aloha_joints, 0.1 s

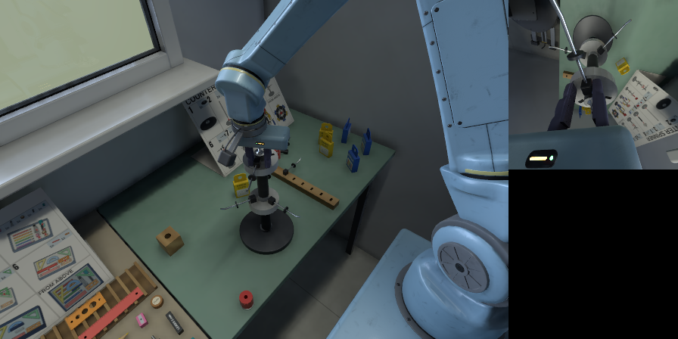R joints 23 26 35 118 -37 49 75, 486 24 305, 1 -2 -100, 88 48 0, 26. Torso joints 574. Base. Camera 126 354 738, 54 -49 -69, -73 -68 -8
[0.408, 0.459, 0.605, 2.066, -0.646, 0.852, 1.314, 0.36, 0.574, 0.000, 0.000, 0.000]

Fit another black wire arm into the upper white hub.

[0.401, 0.466, 0.603, 2.054, -0.649, 0.858, 1.315, 0.36, 0.574, 0.000, 0.000, 0.000]
